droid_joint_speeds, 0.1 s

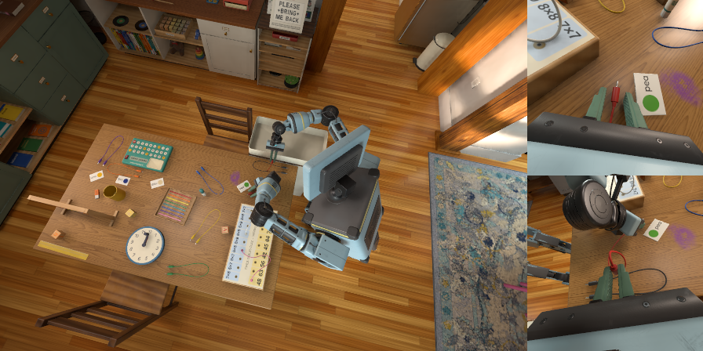R joints 123 49 -97 94 -47 65 -73, 515 -144 140, -19 68 -71, 96 28 0, 11. L joints 126 0 -123 90 -115 92 -35, 551 79 16, 47 53 -71, 75 -66 1, 32. Torso joints 331. Base. Camera 347 414 1417, 13 -32 -94, -89 -45 4

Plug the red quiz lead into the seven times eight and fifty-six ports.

[0.00, 0.00, 0.00, 0.01, 0.00, 0.00, 0.00, 1.00, 0.00, -0.02, 0.01, -0.05, 0.06, 0.02, -0.09, 1.00, 0.000, 0.000, 0.000, 0.00]
